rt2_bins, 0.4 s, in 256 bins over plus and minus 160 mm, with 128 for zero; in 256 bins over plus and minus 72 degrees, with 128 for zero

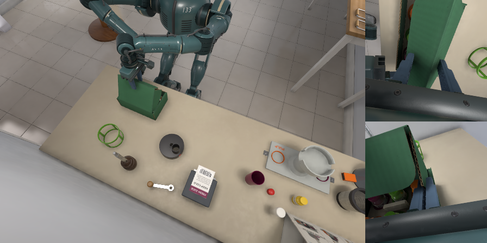R 532 -97 893, 93 -4 -35, -5 -100 -3, 2. L 548 -6 960, 5 -1 -100, 100 0 5, 45. Base. Camera 914 384 1612, -38 -16 -91, -41 91 1

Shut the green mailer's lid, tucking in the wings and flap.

0 128 128 128 128 128 128 222 129 128 127 128 128 128 151 128 128 128
